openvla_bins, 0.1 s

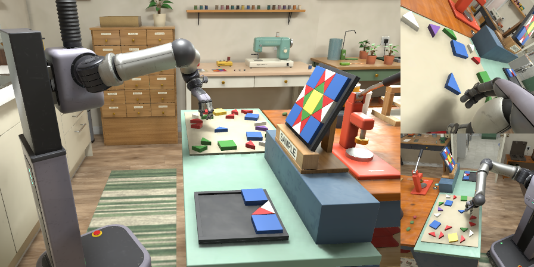R 20 -75 1320, 1 93 36, 57 29 -77, 35, tips 13 15 105, 20 63 106, 6 63 105, -8 34 55. Base. Camera 1269, 0 -93 -36

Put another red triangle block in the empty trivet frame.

125 132 130 128 130 129 113 128 128 128 128 128 128 128 128 128 128 128 128 128 128 128
